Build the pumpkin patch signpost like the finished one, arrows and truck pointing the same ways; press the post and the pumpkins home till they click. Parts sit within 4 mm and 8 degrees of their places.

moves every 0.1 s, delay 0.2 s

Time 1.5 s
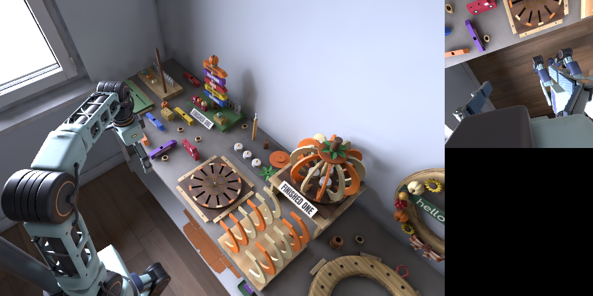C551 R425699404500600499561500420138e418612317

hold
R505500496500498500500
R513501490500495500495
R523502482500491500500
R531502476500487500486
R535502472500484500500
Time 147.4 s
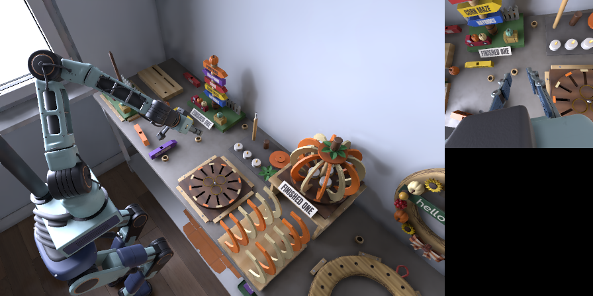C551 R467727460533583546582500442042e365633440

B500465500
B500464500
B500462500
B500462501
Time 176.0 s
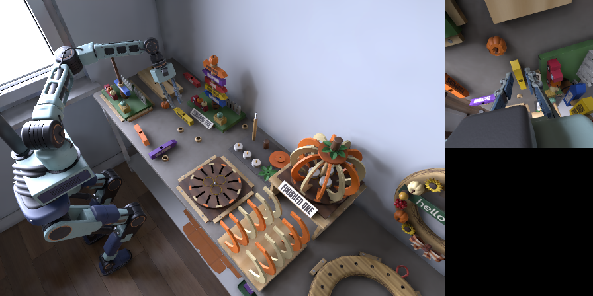C551 R437745525531589467574499567033e333681519

R505510488500499498500
R510514485500500500500
R513516487500500503500
R510518492e513507501
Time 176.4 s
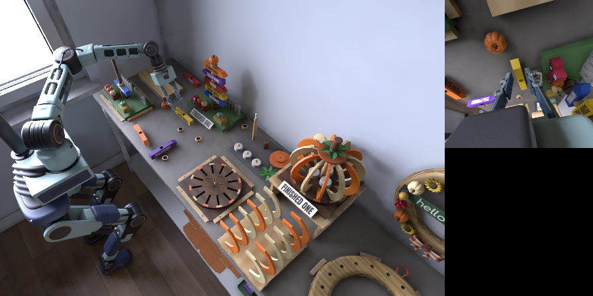C551 R439748521532589468573498568033e332682519

R503515497e503508501
R500509499e500506501
hold
hold
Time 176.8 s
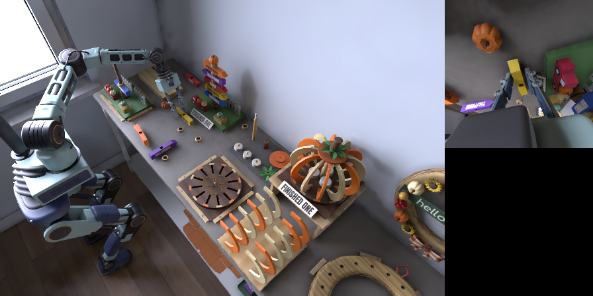C551 R442755518530590467573500568033e337684520

hold
R500500500501500500477
hold
R500500500500500500500
hold
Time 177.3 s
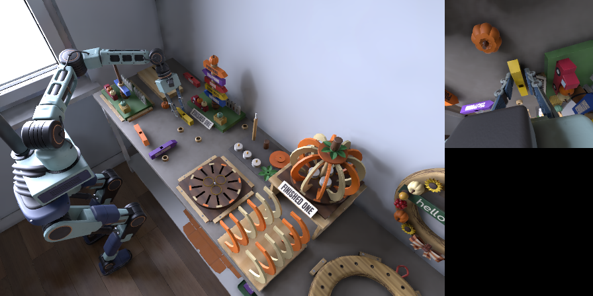C551 R443755518530590468573500568027e337685520

hold
hold
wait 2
R500489500
R499477500501500501500
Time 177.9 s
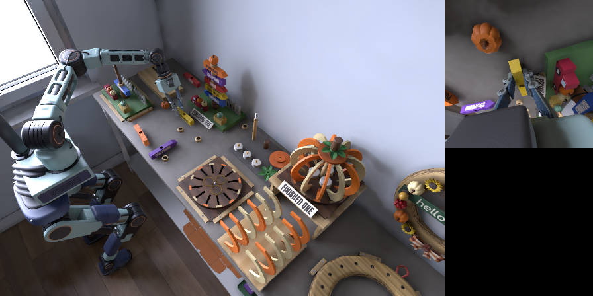C551 R442755518530590468573500568021e337685520

R498465502507499503500e501473494
R497459504512500504500
R497461506515502504500
R497466508516506503500
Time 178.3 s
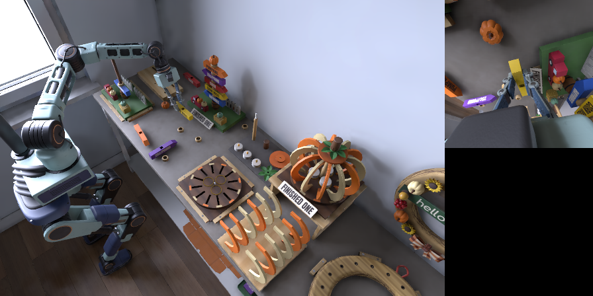C551 R442744519528593474573497568021e337678518

R498473509514510502500e504477490
R498476511513512502500e503485493
R498479511512514502500
R498480511512515502500
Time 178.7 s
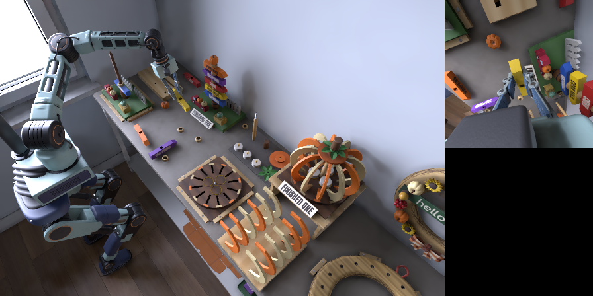C551 R441730522522597493580486558021e338663513

R499481511511515502500
R499481511510515502500
R499482511510515503500e502493496
R499483511510515503500e502494496
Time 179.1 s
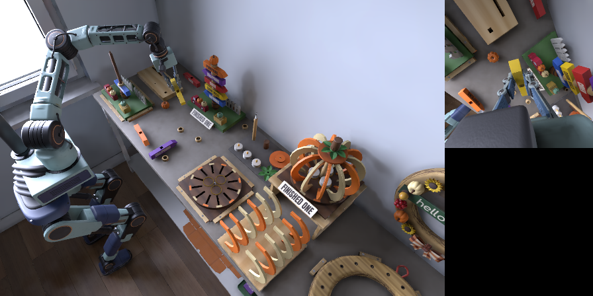C551 R440721527519598506591480535021e340657510

R499483510510516504500e502492495
R498482510510516504500e502492495
R498483511510515505500
R499484511510515505500
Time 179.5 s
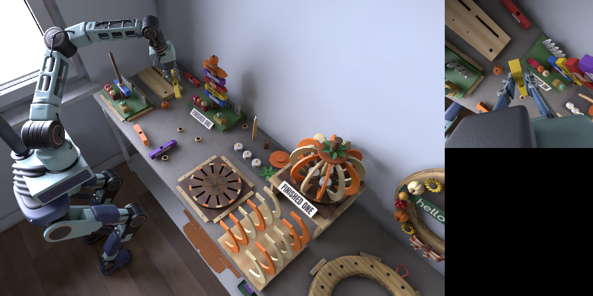C551 R439713532517597517598481509021e341654508

R499484511509516505500
R499483511509516506500
R499483511509515506500
R499484510509515506500e502496497
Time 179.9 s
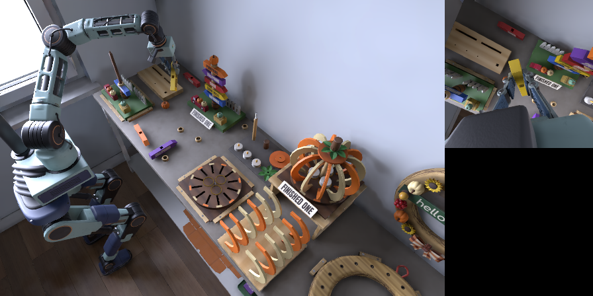C551 R438706537515595527598489483021e342650506

R499484511509515506500
R499485510508514507500
R499484510508515508500
R499484510508515508500
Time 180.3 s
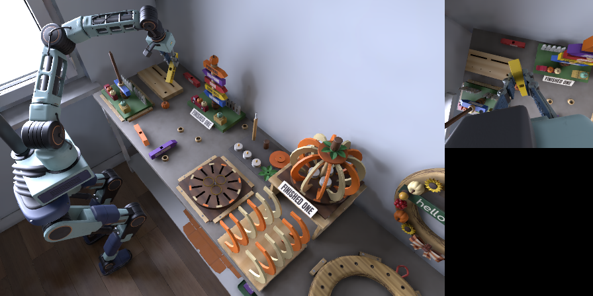C551 R438699542514592536592502460021e343648504

R499484511509514508500
R499484510509514508500e502497497
R499484511508514509500
R499484511508514509500
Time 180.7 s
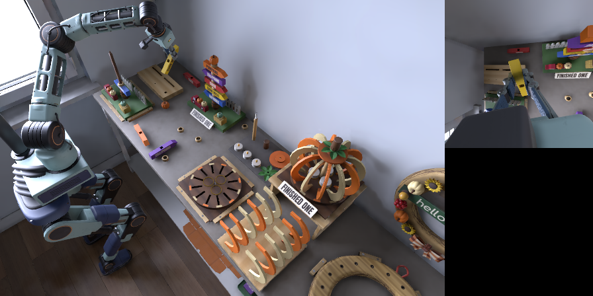C551 R438692547512589545579519442021e344645502

R499484510508514509500
R499484510508514510500
R499484511508514511500
R499484511508513511500
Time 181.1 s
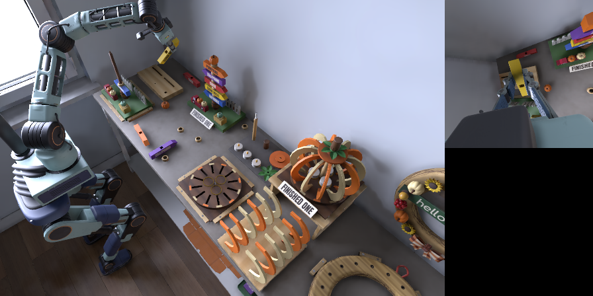C551 R437685551510584553561537430021e345643500

R499483510508513510500e502497498
R499484510508513510500
R498485510507512511500
R498484510507512512500
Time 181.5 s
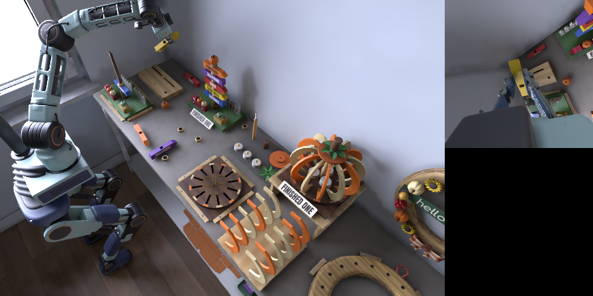C551 R437678556509579561538554425021e346641498

R498484509507512513500
R497485509507512513500
R496486509507512513500
R495486509507511513500
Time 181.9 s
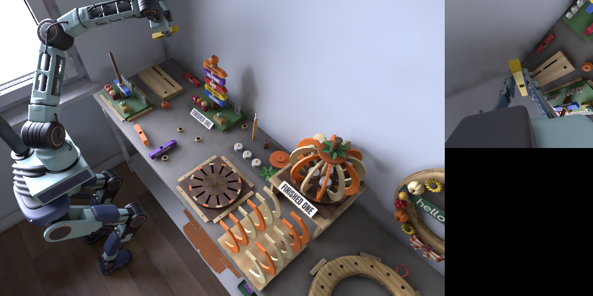C551 R436671560506574567512566426021e347639496

R495486508506511513500e499498498
R494486507505511514500e499498499
R492487507505511515500
R492487506505511515500
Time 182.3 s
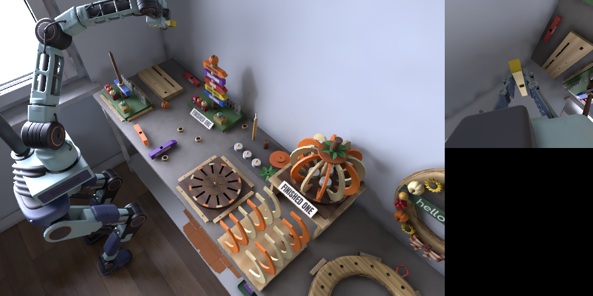C551 R434665564505568573485573433021e347637494

R491488505504510515500
R489489504503509516500
R486491502502509516500
R484491501501510516500
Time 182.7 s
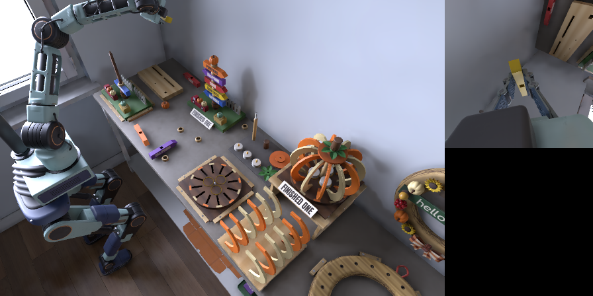C551 R430660567502564577458570442021e346635493

R480494498500509516500e488496497
R476498494498508517500e486496497
R468503489494507516500e481494495
R462507483491505514500e477493494
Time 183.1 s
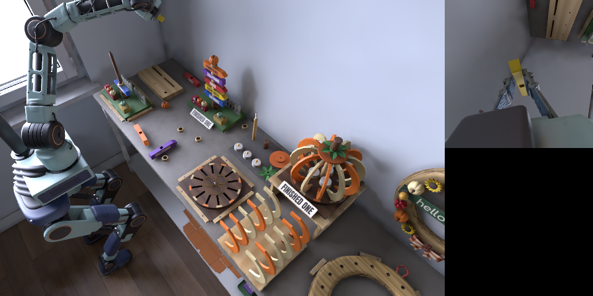C551 R422657566497563577434557451021e342632491

R458514478488502512500e474494494
R457520474486499509500e474496495
R457522472485497507500e474497494
R457522472485497506500e476492486
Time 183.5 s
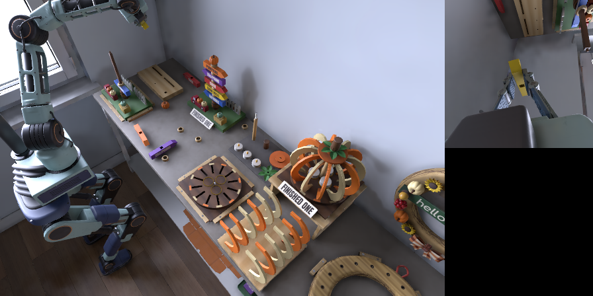C551 R405661558489572568422536450021e332630488

R457522472485496506500e478487478
R458522472485496506500e481488479
R460522473485496505500e481493485
R463520475486496505500e484493483
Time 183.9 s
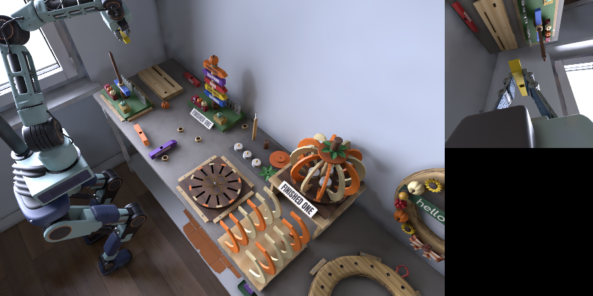C551 R386670546480583552421518441021e320626482

R471515480489497504500e490494485
R481510486493497503500
R491505494
hold
